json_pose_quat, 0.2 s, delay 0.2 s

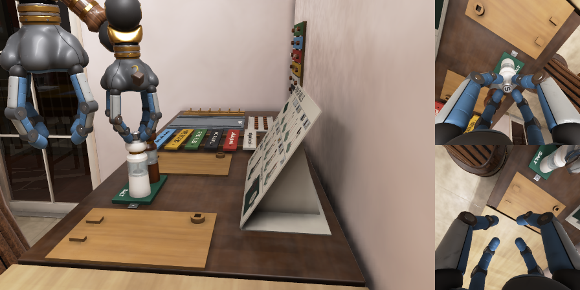R 516 -275 241, 0 0 -100, 97 -25 0, 60, tips 0 -40 179, 40 0 179, 0 40 179, -40 0 179. L 564 -42 178, 0 0 -100, -25 -97 0, 34, tips 0 26 179, 26 0 179, 0 -27 179, -27 0 178. Base. Camera 863 -802 390, -11 95 -30, 99 11 -1
{"right": {"position": [0.516, -0.275, 0.241], "rotation": [0.001, -0.789, -0.614, -0.001], "gripper": 0.060, "thumb": [0.000, -0.040, 0.179], "index": [0.040, 0.000, 0.179], "middle": [0.000, 0.040, 0.179], "ring": [-0.040, 0.000, 0.179]}, "left": {"position": [0.564, -0.042, 0.178], "rotation": [0.002, -0.992, 0.124, 0.000], "gripper": 0.034, "thumb": [0.000, 0.026, 0.179], "index": [0.026, 0.000, 0.179], "middle": [0.000, -0.027, 0.179], "ring": [-0.027, 0.000, 0.178]}, "base": [0.000, 0.000, 0.000]}

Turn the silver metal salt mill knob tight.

{"right": {"index": [0.039, 0.001, 0.179], "middle": [0.000, 0.040, 0.178]}, "left": {"position": [0.564, -0.043, 0.178], "rotation": [0.002, -0.992, 0.127, -0.001], "gripper": 0.023, "thumb": [0.000, 0.021, 0.179], "index": [0.020, 0.000, 0.179], "middle": [0.000, -0.021, 0.179], "ring": [-0.022, 0.000, 0.179]}}
